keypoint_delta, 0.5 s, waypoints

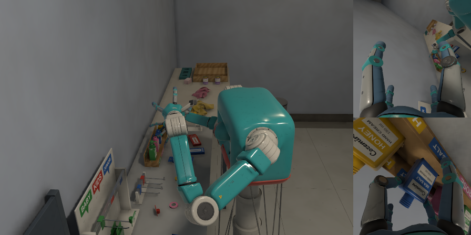R -174 1044 1956, -77 64 6, -11 -3 -99, 48, tips 0 -29 121, 76 0 122, 0 33 122, -75 0 122. L -46 536 1234, -8 7 99, 97 22 7, 126, tips 0 73 123, 73 0 123, 0 -73 123, -73 0 123. Base. Camera 1956, -2 43 90, 100 5 0

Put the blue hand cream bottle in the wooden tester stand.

R512489499502502522497501480t500488501i512500493m500511500r490500495 L502500500499500500499499500 B500500500
